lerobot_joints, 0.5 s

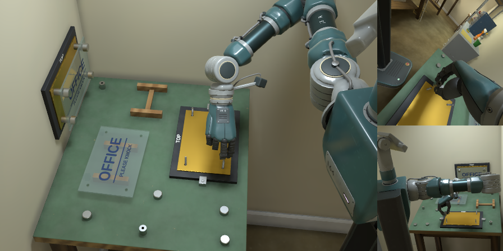R joints 78 108 -103 133 113 -51 -71, 254 -273 947, 1 1 -100, 18 98 1, 10, tips 15 33 124, 24 60 126, 6 57 125, -10 41 57, -22 41 52. Torso joints 743. Base. Camera 526 503 1919, -15 -67 -73, -98 20 1
{"j1.pos": 78.1, "j2.pos": 107.9, "j3.pos": -103.0, "j4.pos": 133.0, "j5.pos": 113.0, "j6.pos": -51.3, "j7.pos": -71.4, "grip.pos": 11, "thumb_x.pos": 14.6, "thumb_y.pos": 33.1, "thumb_z.pos": 124.4, "index_x.pos": 23.5, "index_y.pos": 59.6, "index_z.pos": 125.8, "middle_x.pos": 6.0, "middle_y.pos": 57.3, "middle_z.pos": 125.0, "ring_x.pos": -9.6, "ring_y.pos": 41.0, "ring_z.pos": 57.1, "little_x.pos": -21.6, "little_y.pos": 41.2, "little_z.pos": 51.8, "t1.pos": 743.4, "forward.pos": 0.0, "left.pos": 0.0, "turn_left.pos": 0.0}

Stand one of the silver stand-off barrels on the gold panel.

{"j1.pos": 77.4, "j2.pos": 106.2, "j3.pos": -104.5, "j4.pos": 130.5, "j5.pos": 114.4, "j6.pos": -51.6, "j7.pos": -73.7, "grip.pos": 0, "thumb_x.pos": 15.8, "thumb_y.pos": 44.5, "thumb_z.pos": 121.3, "index_x.pos": 22.2, "index_y.pos": 52.4, "index_z.pos": 123.6, "middle_x.pos": 5.5, "middle_y.pos": 52.9, "middle_z.pos": 123.3, "ring_x.pos": -10.3, "ring_y.pos": 43.6, "ring_z.pos": 55.3, "little_x.pos": -21.6, "little_y.pos": 42.2, "little_z.pos": 50.9, "t1.pos": 742.5, "forward.pos": 0.0, "left.pos": 0.0, "turn_left.pos": 0.0}
